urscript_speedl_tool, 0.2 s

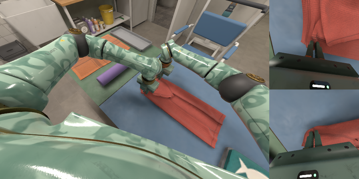R 167 486 379, 1 100 0, 76 -1 -65, 6. L 70 486 268, 1 100 1, 75 0 -66, 8. Base. Camera 1302, 0 87 50, 100 0 0

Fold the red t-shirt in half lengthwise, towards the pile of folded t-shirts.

speedl(in_tool([0.000, 0.006, 0.000, 0.00, 0.00, 0.00]), a=5) # right
rq_move(240) # right
speedl(in_tool([-0.001, 0.006, -0.005, 0.00, 0.00, 0.00]), a=5) # left
rq_move(239) # left
set_base([0.000, 0.000, 0.00])
